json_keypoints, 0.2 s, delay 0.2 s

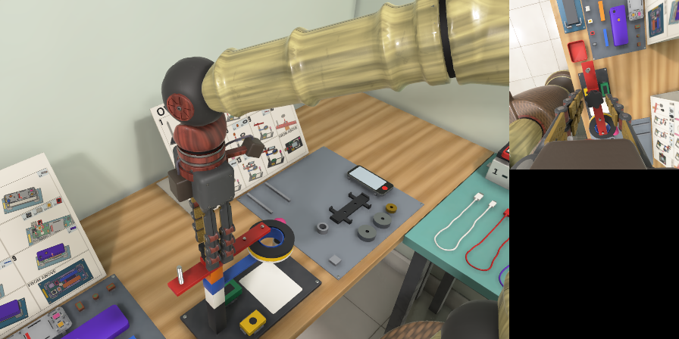R 418 188 261, 1 0 -100, 99 -16 0, 49. Base. Camera 32 440 795, 57 -52 -64, -67 -74 0
{"arm": {"points": [417.2, 187.2, 380.6, 384.0, 193.2, 260.4, 451.7, 182.2, 260.7]}, "base": [0.0, 0.0, 0.000]}

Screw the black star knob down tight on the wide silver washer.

{"arm": {"points": [417.8, 187.6, 380.2, 393.1, 164.4, 260.1, 443.3, 211.1, 260.3]}, "base": [0.1, 0.0, 0.000]}
